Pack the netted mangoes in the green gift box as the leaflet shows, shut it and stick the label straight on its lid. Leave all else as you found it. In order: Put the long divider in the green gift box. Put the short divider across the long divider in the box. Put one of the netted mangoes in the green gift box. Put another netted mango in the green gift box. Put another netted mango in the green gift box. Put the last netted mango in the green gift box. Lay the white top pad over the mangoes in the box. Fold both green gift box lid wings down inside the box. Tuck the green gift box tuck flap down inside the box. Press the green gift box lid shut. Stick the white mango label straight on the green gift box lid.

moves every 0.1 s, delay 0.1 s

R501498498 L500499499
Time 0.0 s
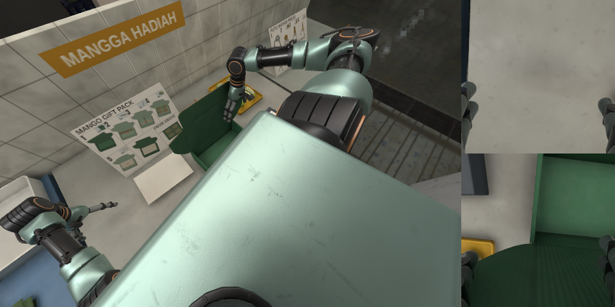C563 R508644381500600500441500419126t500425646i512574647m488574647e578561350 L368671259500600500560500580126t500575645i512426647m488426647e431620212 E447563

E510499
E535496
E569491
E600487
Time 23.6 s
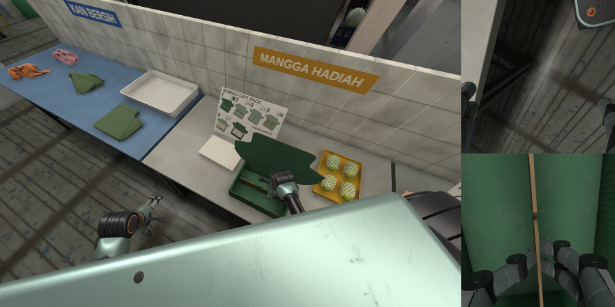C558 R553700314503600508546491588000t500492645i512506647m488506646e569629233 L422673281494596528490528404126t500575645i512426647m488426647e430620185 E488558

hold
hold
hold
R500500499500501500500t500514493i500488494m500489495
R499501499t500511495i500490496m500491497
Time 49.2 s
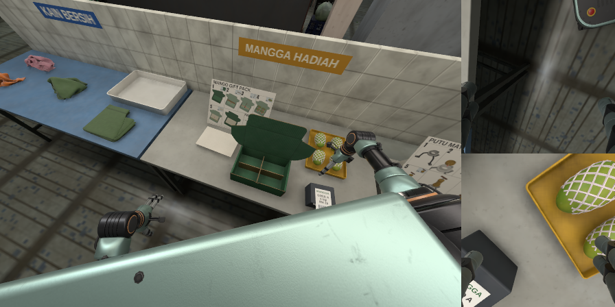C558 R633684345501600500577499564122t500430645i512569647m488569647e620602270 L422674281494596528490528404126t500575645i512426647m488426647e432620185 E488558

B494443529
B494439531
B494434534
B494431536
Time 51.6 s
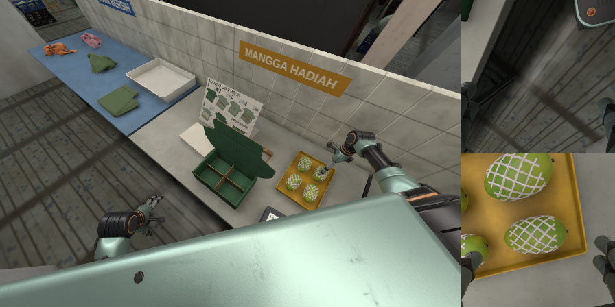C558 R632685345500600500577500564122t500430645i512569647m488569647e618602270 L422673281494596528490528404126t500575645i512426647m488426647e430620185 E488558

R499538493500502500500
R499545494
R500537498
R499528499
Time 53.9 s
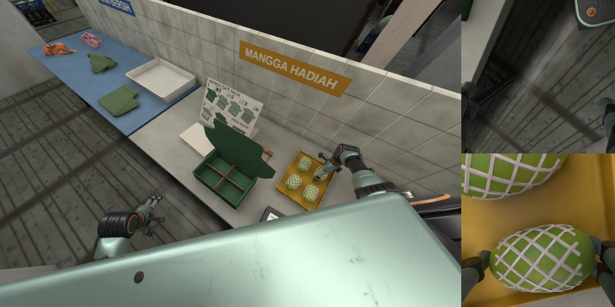C558 R632707343500600500578500563098t500442646i512558646m488556647e605610278 L422673281494596528490528404126t500575645i512426647m488426647e430620185 E488558

hold
hold
hold
R500485499
R499472499500499500500
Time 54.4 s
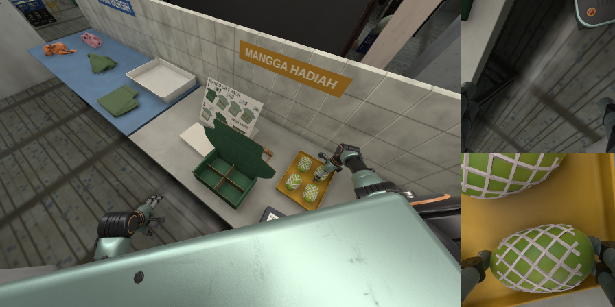C558 R632705343500600500578500563097t500442646i512557647m488555648e607610277 L422673281494596528490528404126t500575645i512426647m488426647e430620184 E488558

R494460497500492500500
R485455494500483500500
R471458488500476500500
R458466480500471500500
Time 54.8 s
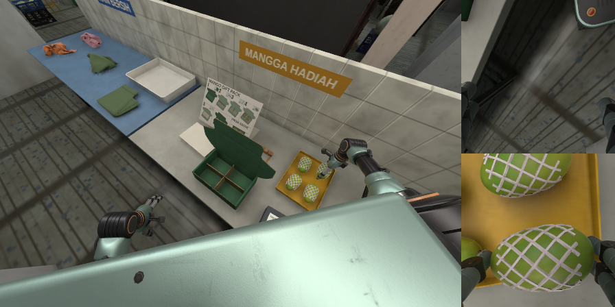C558 R626689341501600500563499578097t500443646i512557647m488555648e617604266 L421673281494596528490528404126t500575645i512426647m488426647e429620185 E488558

R450474473499470500500
R447478468499470501500
R448482466499472501500
R448485464500473501500
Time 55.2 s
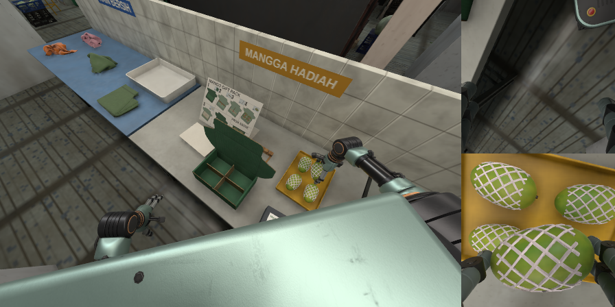C558 R608680330501600500530500595097t500443646i512557647m488555648e625596256 L422673281494596528490528404126t500575645i512426647m488426647e430620185 E488558

R448487462500474501500
R449488461499477501500
R448489460499479501500
R451491461500481500500
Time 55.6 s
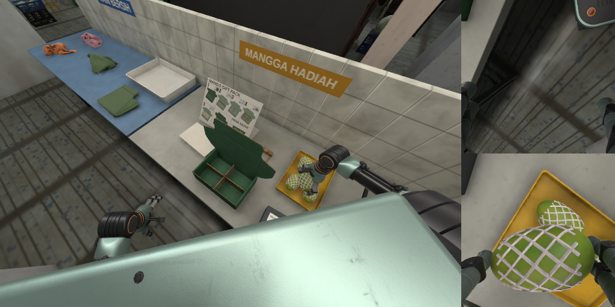C558 R587675315500600500494500600097t500443646i512557647m488555648e624598246 L422673281494596528490528404126t500575645i512426647m488426647e430620185 E488558

R452492462500484500500
R454493464500486500500
R459494468499488500500
R464495473499491500500
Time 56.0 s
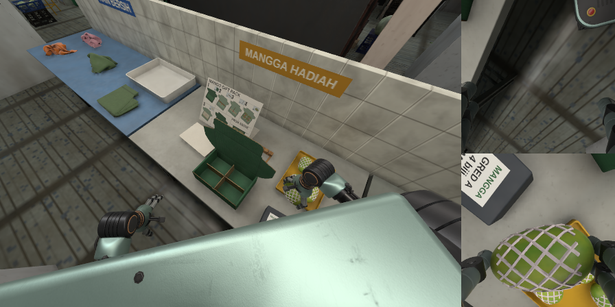C558 R565672298500600500469500595097t500443646i512557647m488555648e604614228 L422673281494596528490528404126t500575645i512426647m488426647e430620185 E488558

R466496476500493500500
R466496485500493500500
R464496500500493500500
R466494515500493500500
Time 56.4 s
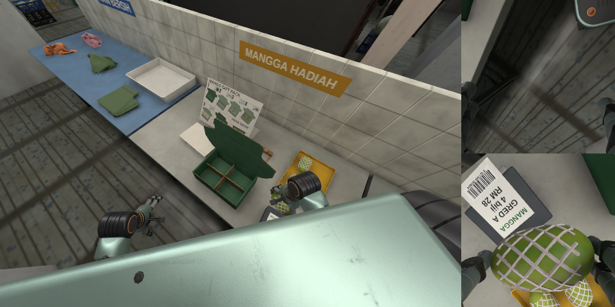C558 R551671292500600501460500591097t500443646i512557647m488555648e571623216 L422673281494596529490528404126t500575645i512426647m488426647e430620185 E488558

R474493528499494500500
R486493533499496500500
R496496522500498500500
hold
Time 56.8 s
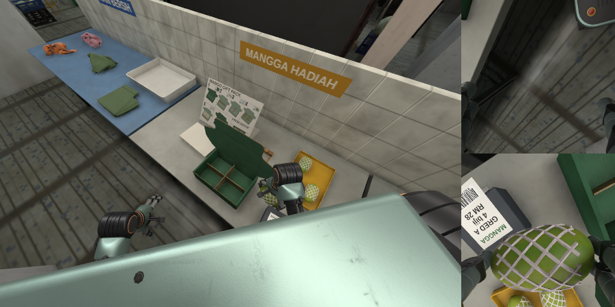C558 R544669302500600500454501589097t500443646i512557647m488555648e557628226 L422674281494596528490528404126t500575645i512426647m488426647e431620184 E488558

R501499498
hold
B500501500
B502508500
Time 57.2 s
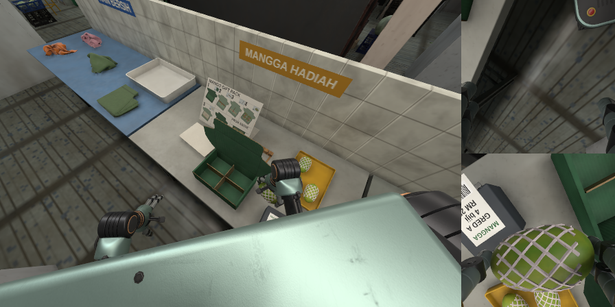C558 R544669303500600500454500589097t500443646i512557647m488555648e556628226 L422673281494596529490528404126t500575645i512426647m488426647e430620185 E488558

B504520500
B507534499
B509545499
B511554500
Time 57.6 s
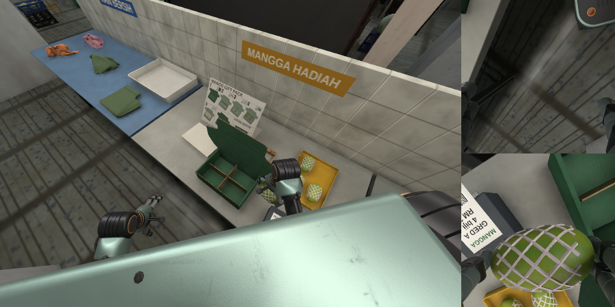C558 R543669302500600500454500589097t500443646i512557647m488555648e553628226 L421673281493596528490528404126t500575645i512426647m488426647e427620185 E488558

B512561500
R499498500 B513565499
B513563499
B513561499
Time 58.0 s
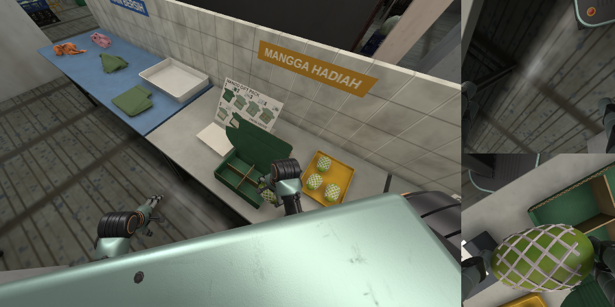C558 R545669303501600500454500589097t500443646i512557647m488555648e554628226 L422674281494596528490528404126t500575645i512426647m488426647e428620185 E488558

B512557499
B510550499
B508539500
B505527500
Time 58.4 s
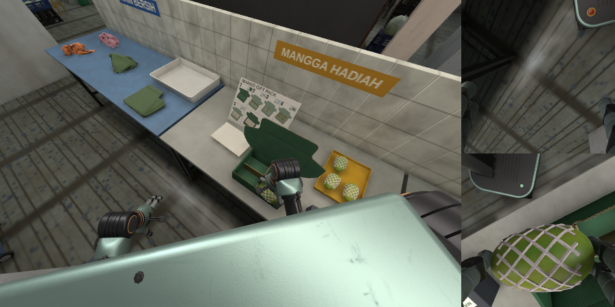C558 R545669303501600500454500589097t500443646i512557647m488555648e556628226 L422674281494596528490528404126t500575645i512426647m488426647e430620185 E488558

B503514500
hold
hold
hold
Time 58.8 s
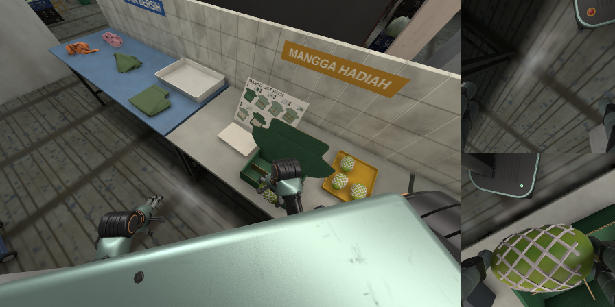C558 R545669303500600500454500589097t500443646i512557647m488555648e557628226 L422673281494596528490528404126t500575645i512426647m488426647e431620185 E488558

hold
hold
hold
hold
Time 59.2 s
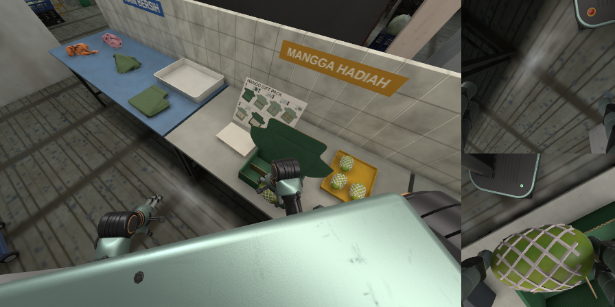C558 R544669303500600500454500589097t500443646i512557647m488555648e556628226 L422674281494596529490528404126t500575645i512426647m488426647e431620185 E488558

hold
R502500503
R497505520
R492510539
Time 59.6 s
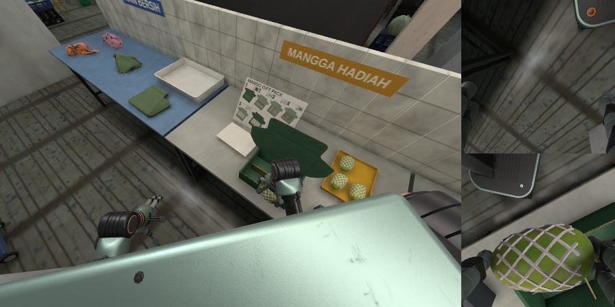C558 R543670306500600500454500589097t500443646i512557647m488555648e555629230 L422673281494596529490528404126t500575645i512426647m488426647e430620185 E488558

R488512555
R488513561
R489515558
R491517547
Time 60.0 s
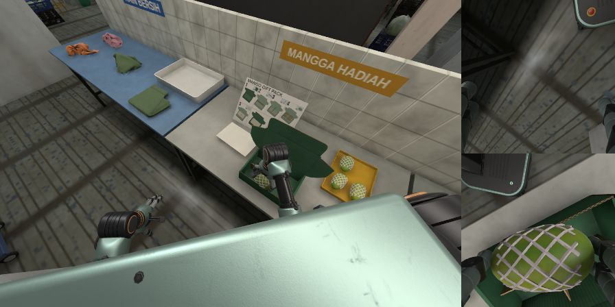C558 R539676329501600499454501589097t500443646i512557647m488555648e554632253 L422674281494596528490528404126t500575645i512426647m488426647e430620184 E488558

R495511526
hold
R501498498
hold
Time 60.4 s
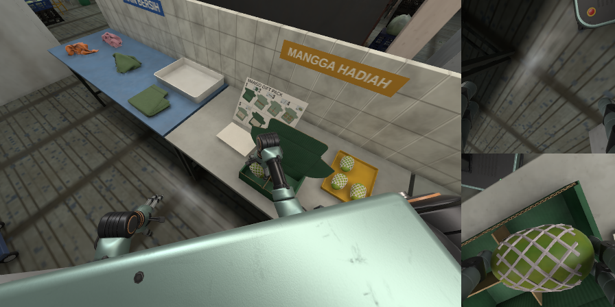C558 R537679336500600499454501589097t500443646i512557647m488555648e553631259 L422673280494596528490528404126t500575645i512426647m488426647e430620184 E488558

hold
hold
R500500500
hold
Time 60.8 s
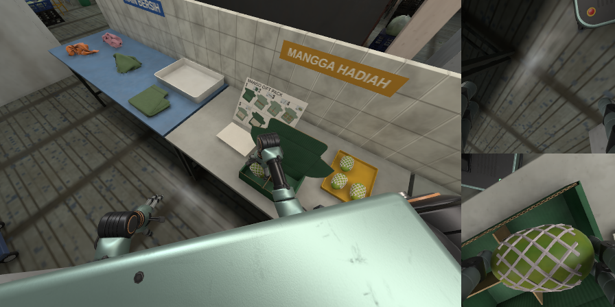C558 R537679337500600500454500589097t500443646i512557647m488555648e554631259 L422674281494596528490528404126t500575645i512426647m488426647e430620185 E488558

hold
hold
R500517499
R499535499
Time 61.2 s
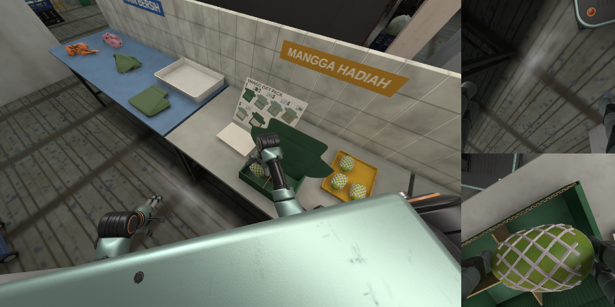C558 R537682337500600500454500589097t500443646i512557647m488555648e554631260 L422673281494596528490528404126t500575645i512426647m488426647e430620185 E488558

R499541499500500501500
R500539499
R500535499i500491501m500495500
R500530499
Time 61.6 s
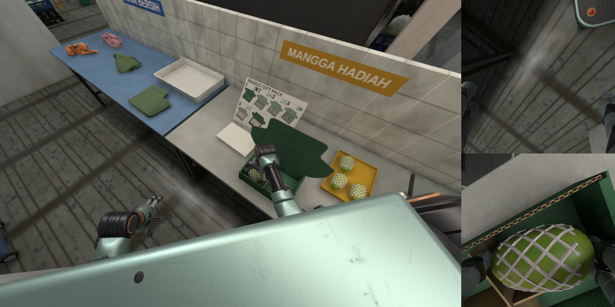C558 R537701337500600500454500589097t500443646i512557647m488555647e554631260 L422673281494596528490528404126t500575645i512426647m488426647e430620185 E488558

R500521499
R500515499t500507500i500493501m500496500
R500507499t500502500i500498500m500499500
Rt500499500i500501500m500501500
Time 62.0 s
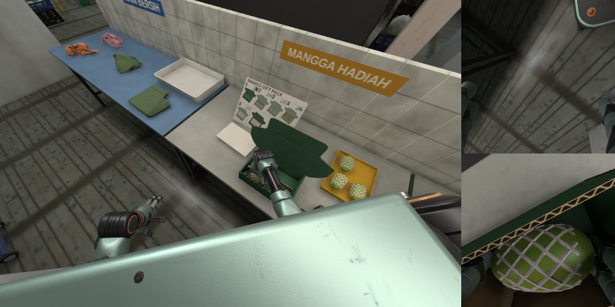C558 R537707337499600500454500589100t500441646i512558647m488556647e554631261 L422674281494596528490528404126t500575645i512426647m488426647e430620185 E488558

Rt500498500i500502500m500502500
Ri500502500m500502500
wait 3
Rt500500501m500500501
hold
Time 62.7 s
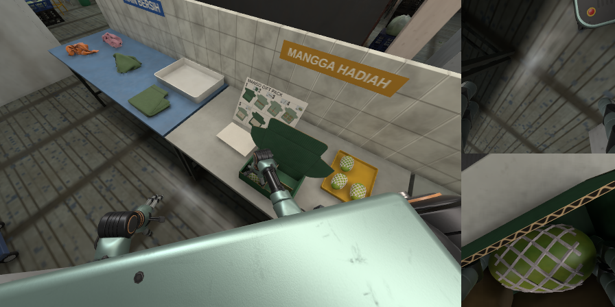C558 R537707337499600500454500589104t500439646i512560647m488559647e554631261 L422674281494596528490528404126t500575645i512426647m488426647e430620185 E488558

Rt500501501
Rm500499500
Rt500502500
hold
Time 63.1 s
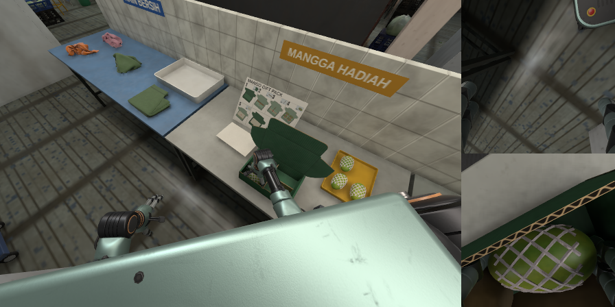C558 R537707337499600500454500589104t500439646i512560647m488559648e554631261 L422674281494596528490528404126t500575645i512426647m488426647e430620185 E488558

Ri500500501
R501496500t500502500
R501487499i500499501
R500476499i500500499m500502499
R500466499t500504500i500497500m500499500
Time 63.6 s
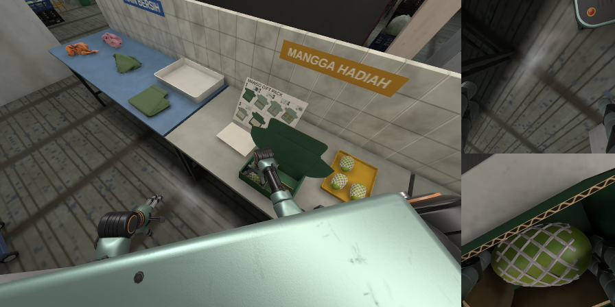C558 R537702337499600500454499589102t500440646i512561647m488559647e554631260 L422674281494596528490528404126t500575645i512426647m488426647e430620185 E488558

R501460498t500505500i500496500m500498500
R501456498t500501500i500500501m500500501
R501455494t500492500i500506500m500506500
R505462476t500487499i500510499m500511499
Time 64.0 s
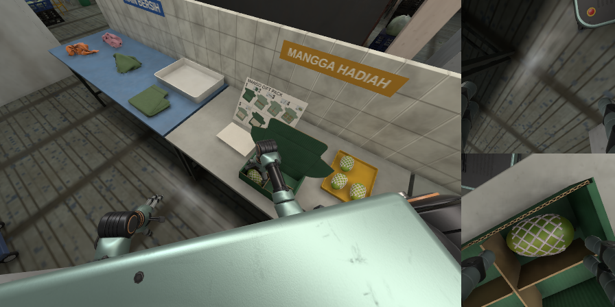C558 R537682335499600501454499589106t500439646i512562647m488561648e554631258 L422674281494596528490528404126t500575645i512426647m488426647e430620185 E488558

R510476455t500488499
R513486442i500505499
R514490439
R512490445
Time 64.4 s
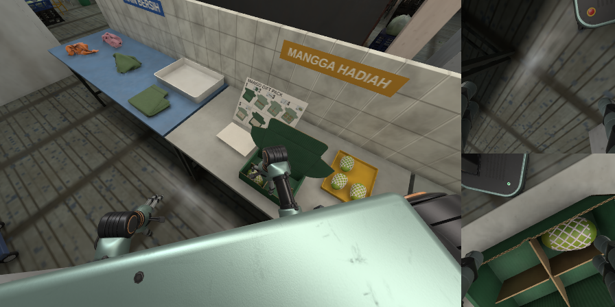C558 R542676312499600501454499589122t500430645i512568646m488568647e557631238 L422673281494596529490528404126t500575645i512426647m488426647e430620185 E488558

R510490453
R506494473
hold
hold
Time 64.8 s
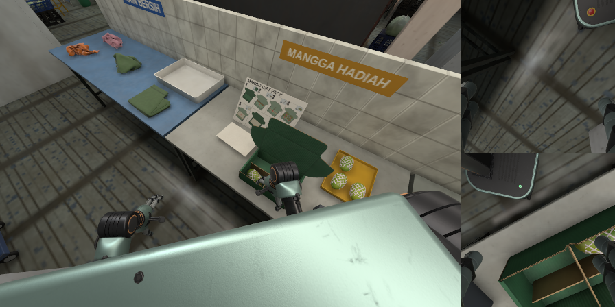C558 R544674303499600501454499589122t500430645i512568646m488569647e558628225 L422673281494596529490528404126t500575645i512426647m488426647e430620185 E488558

R500500501
hold
B500492500
B501479500
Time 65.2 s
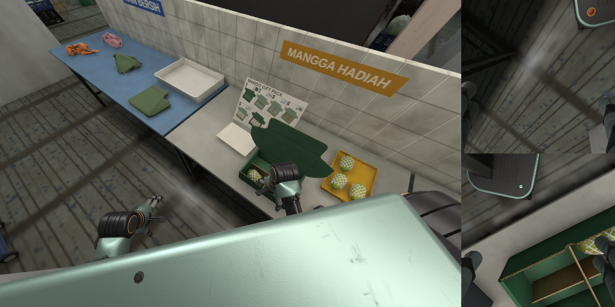C558 R545673303500600500454500589122t500430645i512568646m488569647e559628225 L423674281494596529490528404126t500575645i512426647m488426647e431620185 E488558

B501464501
B502452501
B502442501
B502438500
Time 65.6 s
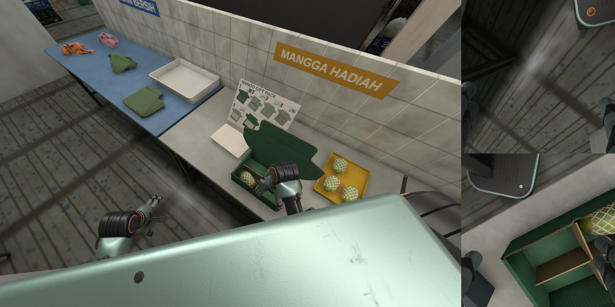C558 R545674303500600500454500589122t500430645i512568646m488569647e560628226 L423673281494596529490528404126t500575645i512426647m488426647e432620185 E488558

B502437500
B502443501
B501451501
B501463501
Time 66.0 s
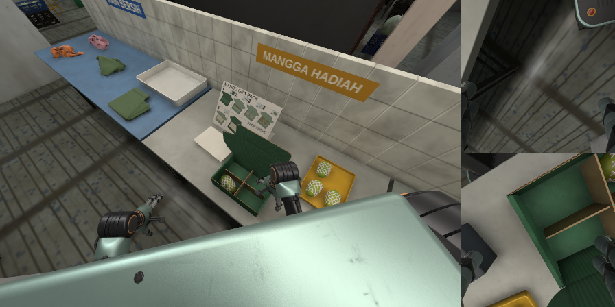C558 R543674302499600500454500589122t500430645i512568646m488569647e554628224 L421673281493596528490528404126t500575645i512426647m488426647e427620184 E488558

B501476500
hold
hold
hold
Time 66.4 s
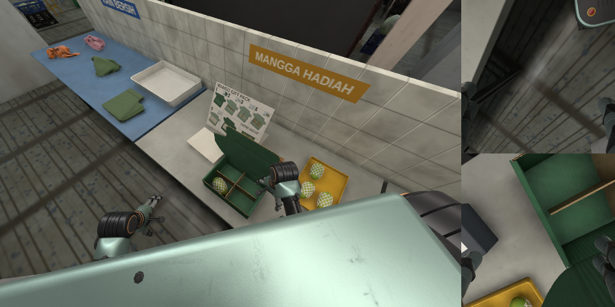C558 R543674302499600500454500589122t500430645i512568646m488569647e555628225 L421673281493596528490528404126t500575645i512426647m488426647e428620184 E488558

hold
hold
hold
hold
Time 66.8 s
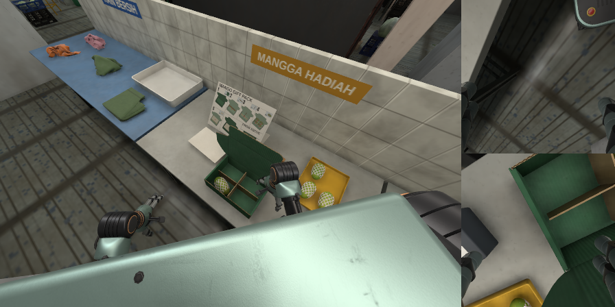C558 R544674303499600500454500589122t500430645i512568646m488569647e557628225 L422673281494596528490528404126t500575645i512426647m488426647e430620185 E488558

hold
hold
R501500497
R516505487500504499500
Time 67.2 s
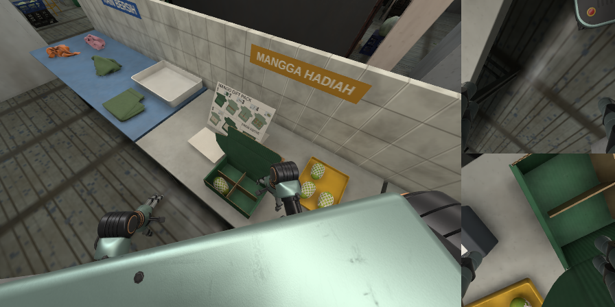C558 R545674302500600500454500589122t500430645i512568646m488569647e559628225 L422674281494596528490528404126t500575645i512426647m488426647e431620185 E488558

R533511476501508499500
R543515464501511499500
R546516459501512499500
R547514468500512499500
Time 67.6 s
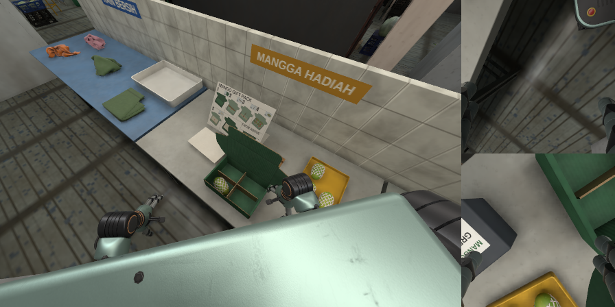C558 R560680289502600501467500594122t500430645i512569646m488569647e586618214 L422673281494596528490528404126t500575645i512426647m488426647e430620185 E488558

R546512485500511499500
R546511502500511498500
R548509520500512498500
R549506536500513498500
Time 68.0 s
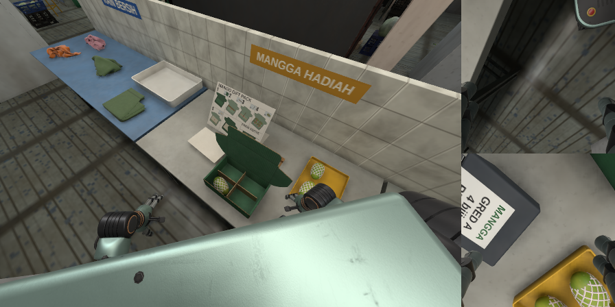C558 R580685289504600501483500599122t500430645i512569646m488569647e617600225 L422673281494596529490528404126t500575645i512426647m488426647e430620185 E488558

R548504547501514498500
R543502552501515498500
R541500555500515497500
R539499556500515497500
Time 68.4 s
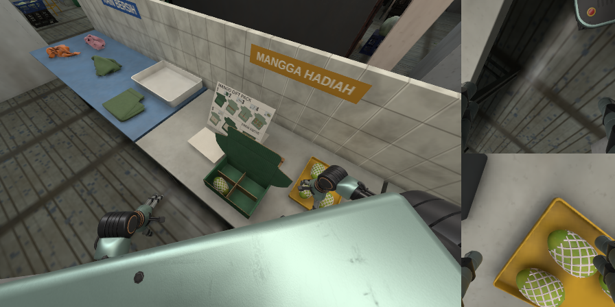C558 R601686312508600499507500600122t500430645i512569646m488569647e625596244 L422673281494596528490528404126t500575645i512426647m488426647e429620185 E488558

R538500556500515497500
R539501556500516497500
R539503555500516497500
R538506551500515496500
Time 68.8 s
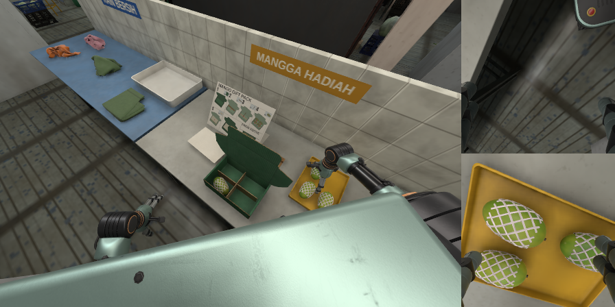C558 R617687336510599496530501595122t500430645i512569646m488569647e617606260 L422673281494596528490528404126t500575645i512426647m488426647e430620185 E488558

R537510543500514496500
R532512532500512497500
R519508517500507498500
hold
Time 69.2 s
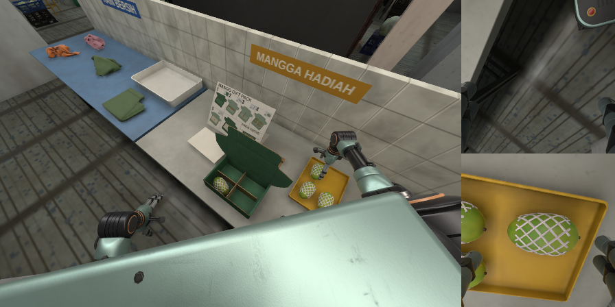C558 R628691347512599493544501590122t500430645i512569646m488569647e608609276 L422673280494596528490528404126t500575645i512426647m488426647e430620184 E488558

hold
hold
hold
hold
